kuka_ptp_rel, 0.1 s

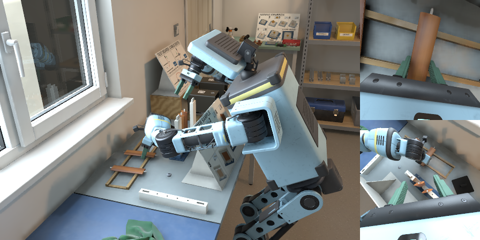R joints 109 40 -50 124 83 -90 26, 473 -100 313, 37 46 -81, 79 -61 2, 68. L joints 103 11 -86 72 55 -77 -110, 631 34 20, 34 3 -94, 9 -100 0, 46. Torso joints 360. Base. Camera -80 1416 914, 32 -85 -42, -94 -34 -3

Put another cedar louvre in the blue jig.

L: PTP_REL {A1 0.29, A2 0.21, A3 0.56, A4 0.33, A5 0.79, A6 -0.65, A7 0.18}
L: GRIP(34.5)
